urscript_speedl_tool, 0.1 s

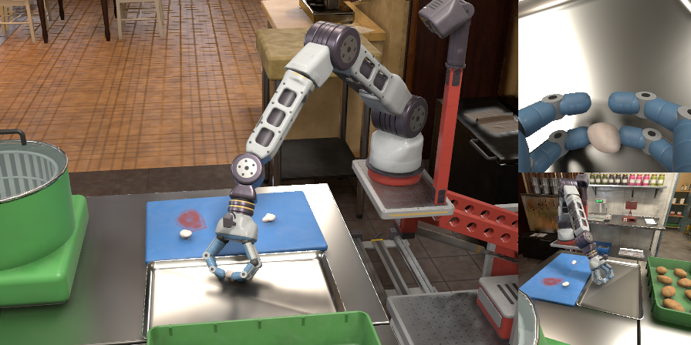R -75 858 1231, -18 79 -59, -96 -1 28, 14, tips 18 -19 130, 18 11 129, -18 20 131, -18 -20 131. Camera 1776, 0 43 90, 100 1 0

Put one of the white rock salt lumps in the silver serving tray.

speedl(in_tool([0.000, 0.000, 0.000, 0.00, 0.00, 0.00]), a=5)
rq_move(228)
set_thumb([0.000, 0.000, 0.000])
set_index([0.000, 0.000, 0.000])
set_middle([0.000, 0.000, 0.000])
set_ring([0.000, 0.000, 0.000])
